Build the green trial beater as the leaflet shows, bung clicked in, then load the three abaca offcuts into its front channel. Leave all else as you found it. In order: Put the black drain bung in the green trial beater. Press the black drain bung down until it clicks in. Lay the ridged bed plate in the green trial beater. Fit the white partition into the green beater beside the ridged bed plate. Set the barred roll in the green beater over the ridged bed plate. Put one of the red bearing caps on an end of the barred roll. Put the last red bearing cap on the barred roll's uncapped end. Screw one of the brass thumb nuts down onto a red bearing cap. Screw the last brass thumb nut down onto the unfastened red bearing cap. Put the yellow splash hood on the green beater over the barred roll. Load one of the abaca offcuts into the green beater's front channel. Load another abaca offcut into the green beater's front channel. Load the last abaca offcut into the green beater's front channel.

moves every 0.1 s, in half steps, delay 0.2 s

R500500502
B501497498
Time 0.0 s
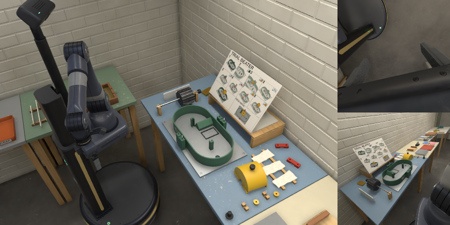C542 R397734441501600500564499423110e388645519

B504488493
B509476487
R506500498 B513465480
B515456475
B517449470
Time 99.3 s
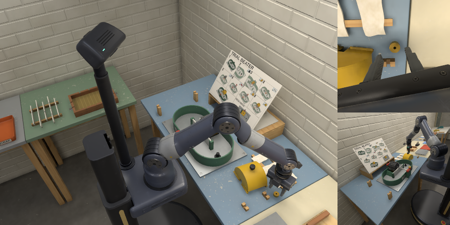C542 R603790427500600500565500424048e539677436

hold
R496498500
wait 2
R506518500
R512536497
R508544500
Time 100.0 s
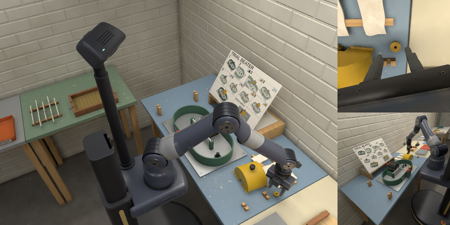C542 R603790427500600500565500424048e540678436

R502538500500500498460
R498522500500500498460
R498506500500500500460
R498498500500500500463
hold
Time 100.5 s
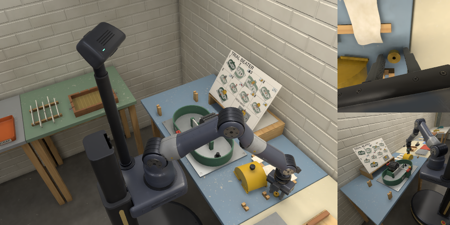C542 R604799427500600500565500424032e543683435

hold
R500494500
R500476500
R500458504500498500500
R504456530500482500500
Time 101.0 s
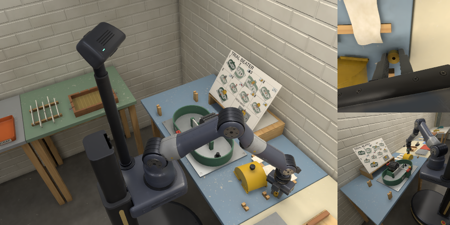C542 R605799427500600500565500424023e543682436

R510462560500464500500
R512470591500448500500
R507474616500438500500
R492474625500438500500
R473472620502442500500
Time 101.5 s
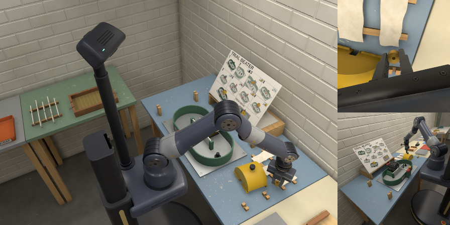C542 R607789443500600500585500447023e540678446

R463472607502432500500
R460474593500420500500
R452474591500414500500
R444474596500412502500
R436470602502416502500
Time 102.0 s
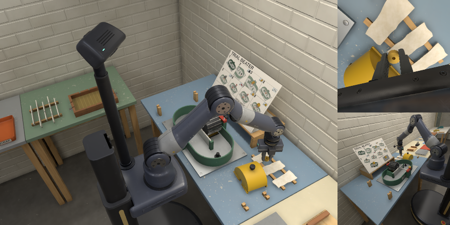C542 R599782472500600499599500512023e532671460

R432470602502420500500
R428468603500422500500
R428468603500424500500
R428470603502424502500
R430470603502424502500
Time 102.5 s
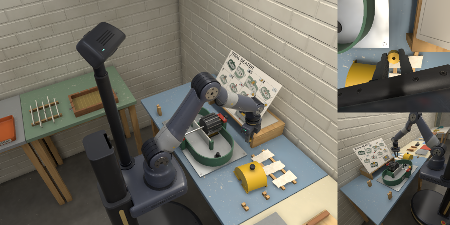C542 R580774501501600499562500578023e519663473

R436472594500420502500
R443476582500422500500
R456484563502438500500
R467490548502460502500
R474500536500482502500
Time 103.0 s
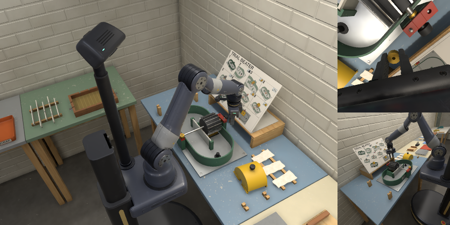C542 R563767526501600500495500600023e509661482

R478506529500494500500
R487506517
hold
hold
hold
